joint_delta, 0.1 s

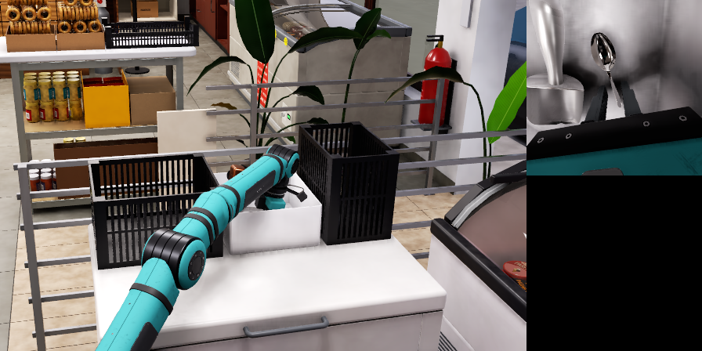R joints -3 51 38 9 98 -132, 1073 80 803, -14 14 -98, -71 -71 0, 24. Camera -586 -835 1756, 81 45 -38, 50 -87 3

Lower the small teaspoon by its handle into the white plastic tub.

R499492470498535507500
